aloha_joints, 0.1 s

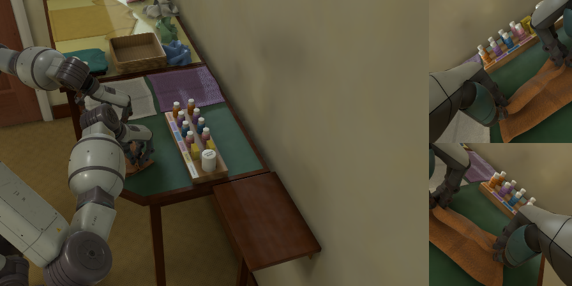R joints 62 40 -73 126 19 -79 63, 542 -12 35, -1 0 -100, 96 28 -1, 0, tips 22 42 154, 31 62 155, 5 60 154. L joints 29 44 -36 134 11 -82 52, 518 168 37, 1 0 -100, -100 0 -1, 0, tips 22 -42 154, 31 -63 155, 6 -62 154. Torso joints 490. Base. Camera 379 -1128 1134, 26 68 -68, 94 -33 3
[0.499, 0.764, -0.622, 2.330, 0.188, -1.440, 0.906, 0.00, 0.022, -0.042, 0.154, 0.031, -0.063, 0.155, 0.006, -0.062, 0.154, 1.090, 0.692, -1.272, 2.194, 0.324, -1.383, 1.096, 0.00, 0.022, 0.042, 0.154, 0.031, 0.062, 0.155, 0.005, 0.060, 0.154, 0.490, 0.000, 0.000, 0.000]

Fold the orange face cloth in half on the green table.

[0.490, 0.765, -0.622, 2.328, 0.194, -1.437, 0.908, 0.00, 0.023, -0.061, 0.147, 0.029, -0.049, 0.149, 0.006, -0.058, 0.151, 1.087, 0.692, -1.274, 2.191, 0.321, -1.379, 1.096, 0.00, 0.024, 0.066, 0.147, 0.029, 0.049, 0.150, 0.007, 0.055, 0.152, 0.490, 0.000, 0.000, 0.000]
